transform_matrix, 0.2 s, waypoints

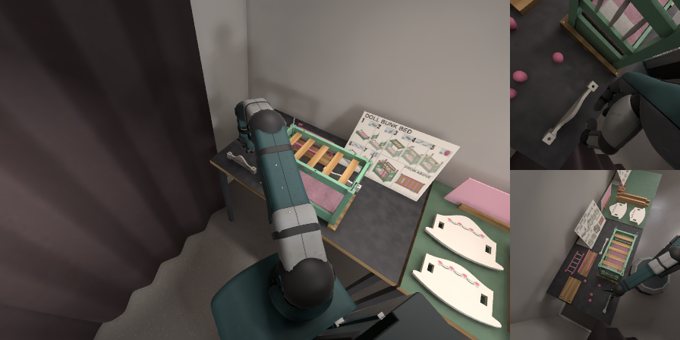R 720 -150 167, 57 24 -79, -72 -32 -61, 8, tips 17 30 106, 18 63 108, 6 44 74. Base. Camera 9 138 895, 57 -29 -77, -45 -89 0
matrix: 0.398 -0.721 0.567 0.720 -0.917 -0.321 0.236 -0.150 0.012 -0.614 -0.789 0.167; gripper: 0.008; thumb: 0.017 0.030 0.106; index: 0.018 0.063 0.108; middle: 0.006 0.044 0.074
base: 0.000 0.000 0.000

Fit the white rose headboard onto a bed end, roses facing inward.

matrix: 0.230 -0.773 0.591 0.733 -0.973 -0.184 0.137 -0.133 0.003 -0.607 -0.795 0.113; thumb: 0.018 0.030 0.106; middle: 0.006 0.043 0.074
